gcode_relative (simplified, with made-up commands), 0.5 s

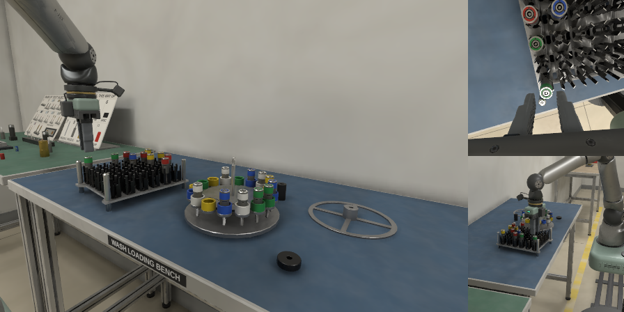R 379 365 125, 0 0 -100, -22 -98 0, 27. Camera 63 -293 243, 82 53 -21, 55 -84 3

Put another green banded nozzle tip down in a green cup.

G91 G1 X0.5 Y0.3 Z-31.3
